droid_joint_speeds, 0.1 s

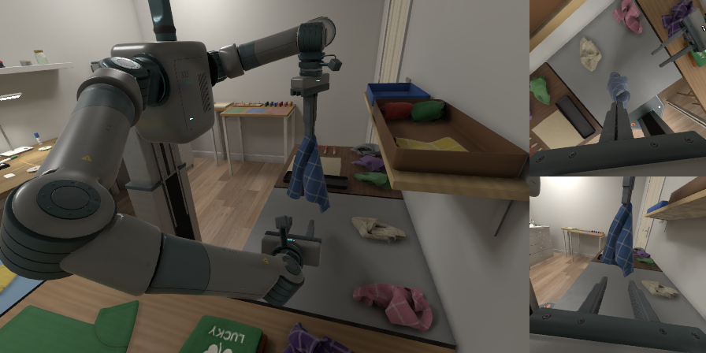R joints 63 62 -102 94 -8 50 -122, 508 -209 933, 0 97 -26, 100 0 0, 49. L joints 104 18 -94 111 -78 86 64, 500 5 1130, 0 1 -100, -48 -88 -1, 2. Torso joints 793. Camera 591 -769 1377, -27 85 -46, 96 28 -5

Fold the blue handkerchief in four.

[0.00, -0.02, 0.01, 0.02, -0.01, -0.03, 0.02, 0.62, 0.13, 0.01, -0.13, 0.05, 0.05, -0.11, 0.69, 1.00, -0.003]
